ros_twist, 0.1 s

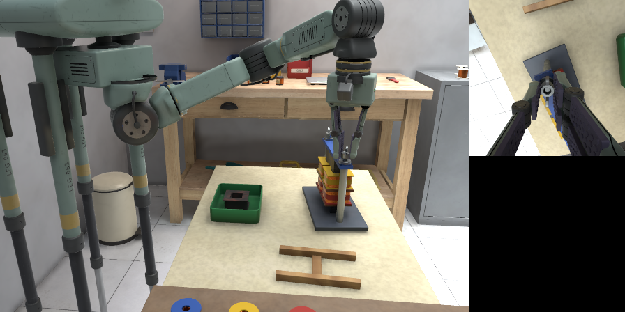R 754 9 177, 0 0 -100, -100 -2 0, 16. Base. Camera 886 -757 429, -42 84 -33, 90 44 -1

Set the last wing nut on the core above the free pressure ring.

twist: {linear: {x: -0.001, y: 0.000, z: 0.013}, angular: {x: 0.00, y: 0.00, z: 0.00}}
gripper: {position: 0.048}
cmd_vel: {linear: {x: 0.000, y: 0.000}, angular: {z: 0.00}}
